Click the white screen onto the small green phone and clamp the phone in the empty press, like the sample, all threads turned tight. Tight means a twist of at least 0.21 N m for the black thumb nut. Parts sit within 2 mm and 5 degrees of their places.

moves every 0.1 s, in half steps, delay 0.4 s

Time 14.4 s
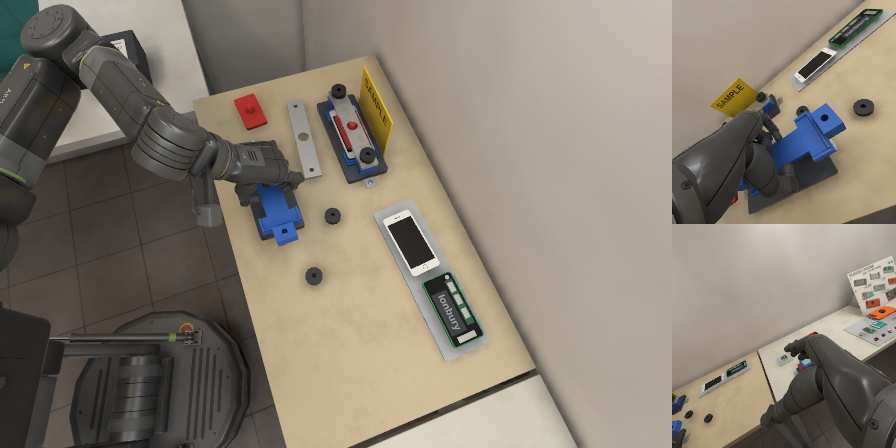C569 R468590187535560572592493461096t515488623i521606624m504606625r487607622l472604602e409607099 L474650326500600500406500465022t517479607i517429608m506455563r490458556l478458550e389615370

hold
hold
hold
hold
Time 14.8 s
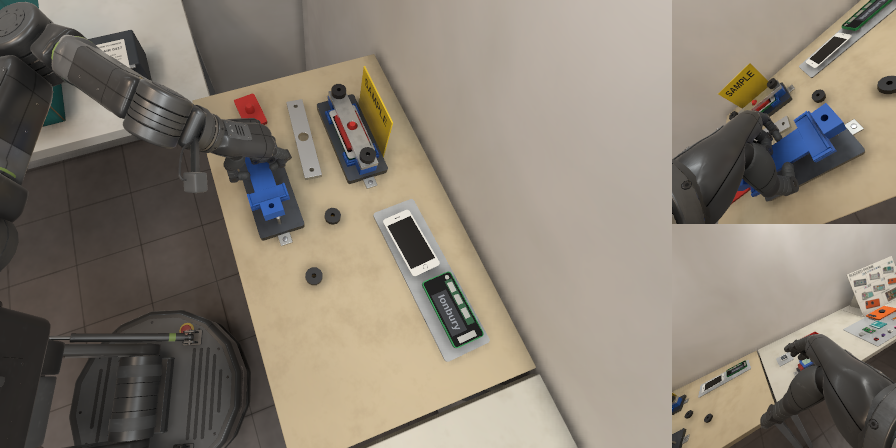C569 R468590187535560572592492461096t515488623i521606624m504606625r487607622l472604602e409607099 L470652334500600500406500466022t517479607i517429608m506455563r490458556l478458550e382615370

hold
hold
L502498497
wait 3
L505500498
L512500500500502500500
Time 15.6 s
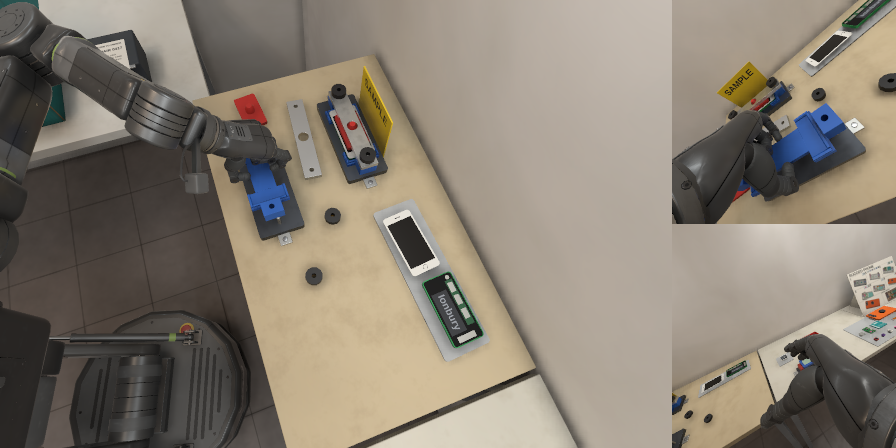C569 R468590187535560572592492461096t515488623i521606624m504606625r487607622l472604602e409607099 L470653334500600500406500466022t517479607i517429608m506455563r490458556l478458550e382615370

L510500499
hold
hold
hold
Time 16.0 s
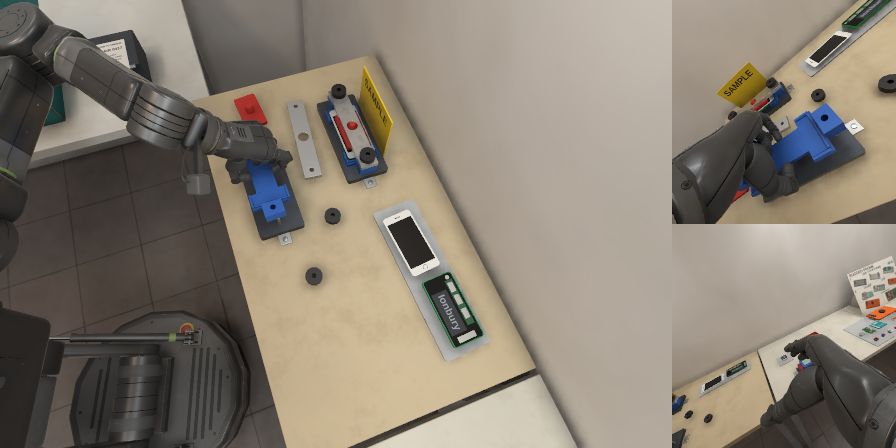C569 R468590187535560572592492461096t515488623i521606624m504606625r487607622l472604602e409607099 L471653334500600500406500466022t517479607i517429608m506455563r490458556l478458550e383615370

hold
L500498500
L499500502
L497504501
L498508499
L499508497
L500508500
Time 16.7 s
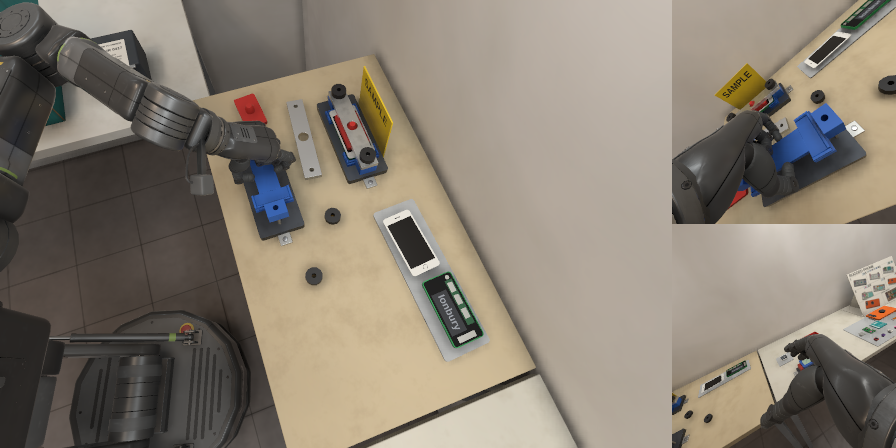C569 R468590187535560572592493461096t515488623i521606624m504606625r487607622l472604602e409607099 L471653334500600500406500466022t517479607i517429608m506455563r490458556l478458550e383615370

L500508500
L500510500
L500508500
hold
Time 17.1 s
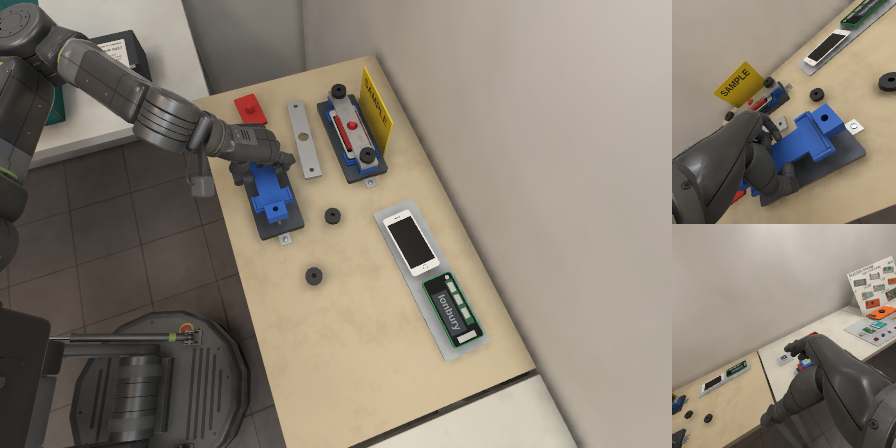C569 R468590187535560572592492461096t515488623i521606624m504606625r487607622l472604602e409607099 L471655334500600500406500466022t517479607i517429608m506455563r490458556l478458550e383616370

hold
hold
hold
L498500499
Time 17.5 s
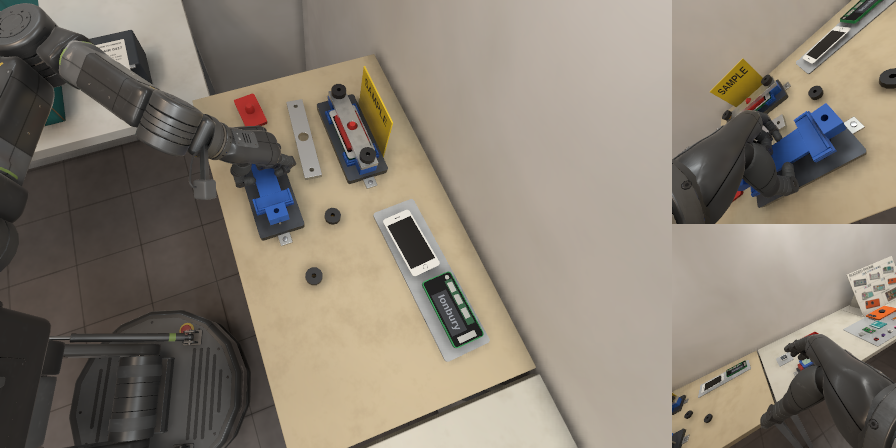C569 R468590187535560572592492461096t515488623i521606624m504606625r487607622l472604602e409607099 L471657334500600500406500466022t517479607i517429608m506455563r490458556l478458550e383616370

L498504499502502501500
L499508497
L501510498
L500510500
L500510500
L498510499
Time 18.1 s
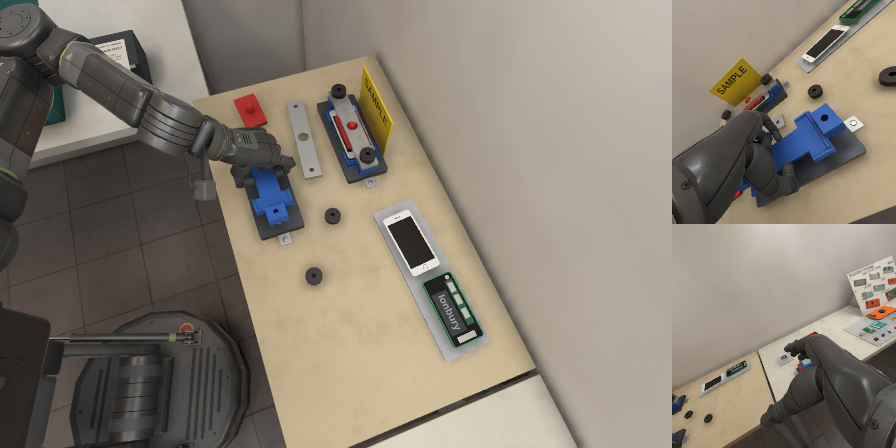C569 R468590187535560572592492461096t515488623i521606624m504606625r487607622l472604602e409607099 L471658334500600500406500467022t517479607i517429608m506455563r490458556l478458550e383616370

L498510499
L498510499
L500510500t499493497i501506498r500499500
L500510500
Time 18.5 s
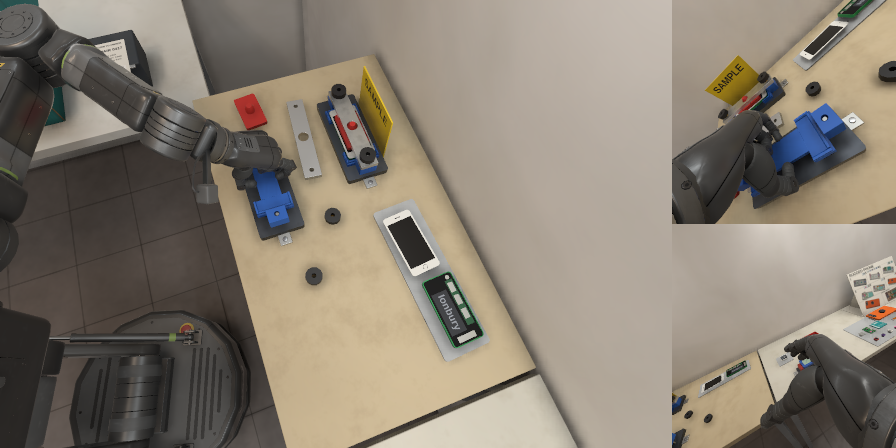C569 R468590187535560572592492461096t515488623i521606624m504606625r487607622l472604602e409607099 L471660334500600501406500467022t517479607i517429608m506455563r490458556l478458550e383616370

L500512500
L500512500
L500512500
L500510500
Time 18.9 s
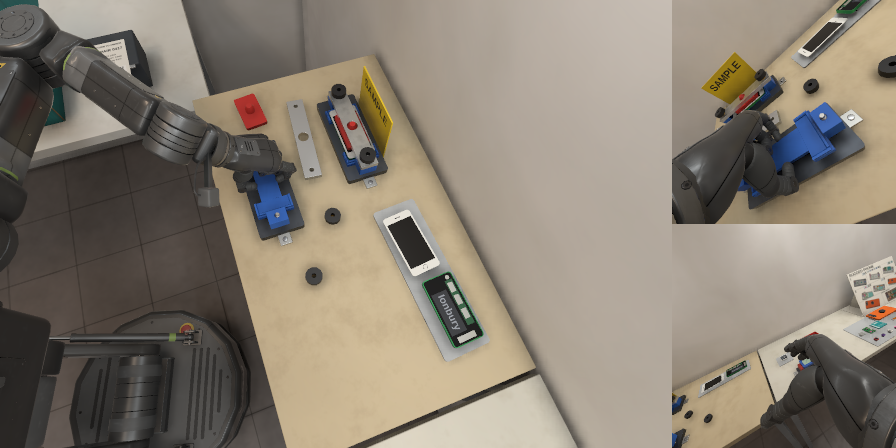C569 R468590187535560572592492461096t515488623i521606624m504606625r487607622l472604602e409607099 L471663334500600501406500467022t517479607i517428608m506455563r490457556l478458550e382616370

L498510499
L499508497
L499508497
L500498500
